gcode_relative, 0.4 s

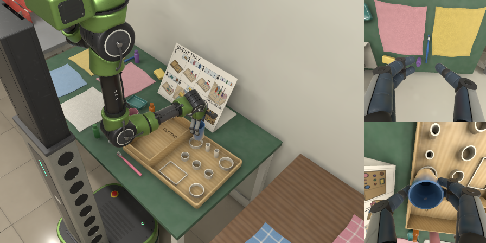R 467 -238 122, 0 0 -100, -94 -34 0, 49, tips 0 -34 145, 12 32 147, -12 33 147. L 570 525 282, 0 0 -100, 5 100 0, 40, tips 0 29 146, 12 -28 146, -12 -28 146. Base. Camera -362 -972 1312, 49 49 -72, 72 -70 0

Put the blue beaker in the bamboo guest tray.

T1 G91 G1 X-3.0 Y1.9 Z-15.7 A0.0 B0.0 C0.0 S34.0
T2 G91 G1 X0.3 Y0.0 Z0.0 A0.0 B0.0 C0.0 S39.7
